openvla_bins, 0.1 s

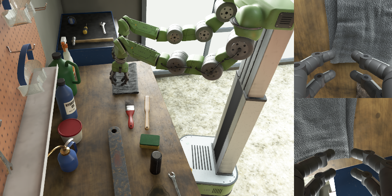R -190 -272 1621, -24 72 66, -97 -12 -22, 24, tips 18 -20 147, 18 20 146, -18 21 146, -18 -21 146. L -168 -97 1424, -14 72 68, 99 5 15, 25, tips 19 20 146, 18 -20 147, -18 -20 146, -18 20 146. Camera 952, 3 -75 -66

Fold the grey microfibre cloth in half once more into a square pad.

129 127 129 130 124 122 65 128 126 128 128 130 128 128 129 128 128 126 128 131 131 121 128 128 128 75 128 133 128 128 123 128 128 123 128 128 133 128
